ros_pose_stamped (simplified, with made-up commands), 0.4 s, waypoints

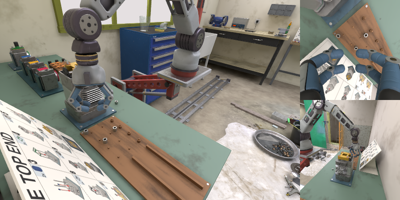R 316 -636 138, 9 -6 -99, 58 81 0, 23, tips 19 -20 131, 18 20 131, -18 19 130, -18 -19 130. Camera 717 -840 445, -53 66 -53, 75 66 7
pose: {position: {x: 0.3159, y: -0.6357, z: 0.1377}, orientation: {x: 0.306, y: 0.951, z: -0.015, w: 0.054}}
gripper: {position: 0.0232}
thumb: {thumb_x: 0.0189, thumb_y: -0.0197, thumb_z: 0.1311}
index: {index_x: 0.0184, index_y: 0.0195, index_z: 0.1308}
middle: {middle_x: -0.0184, middle_y: 0.0189, middle_z: 0.1301}
ring: {ring_x: -0.0184, ring_y: -0.0192, ring_z: 0.1302}

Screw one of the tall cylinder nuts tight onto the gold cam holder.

pose: {position: {x: 0.3750, y: -0.6389, z: 0.0410}, orientation: {x: 0.149, y: 0.987, z: -0.010, w: 0.061}}
thumb: {thumb_x: 0.0188, thumb_y: -0.0197, thumb_z: 0.1305}
index: {index_x: 0.0184, index_y: 0.0189, index_z: 0.1305}
middle: {middle_x: -0.0184, middle_y: 0.0192, middle_z: 0.1302}
ring: {ring_x: -0.0184, ring_y: -0.0195, ring_z: 0.1303}
